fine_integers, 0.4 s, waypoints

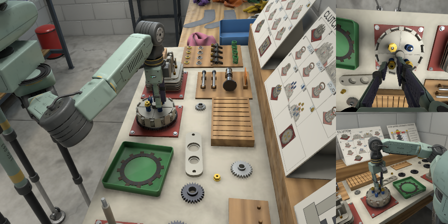R 621 78 115, 0 0 -100, -6 100 0, 23. Base. Camera 832 -716 691, -18 77 -61, 98 16 -9
62078,7843,11513,909,-31392,-43,2335,0,0,0

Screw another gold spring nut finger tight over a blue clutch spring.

62057,7811,11522,5693,-30881,-20,40,7,3,1
